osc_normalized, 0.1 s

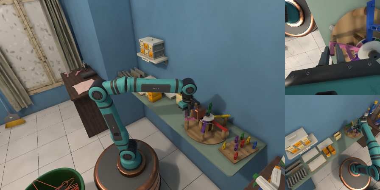R 514 60 991, 0 0 -100, 80 61 -1, 19. Base. Camera 455 -783 1718, -22 81 -55, 98 19 -11

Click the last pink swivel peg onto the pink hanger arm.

[0.000, 0.000, 0.000, 0.000, 0.000, 0.000, 0.65, 0.000, 0.000, 0.000]
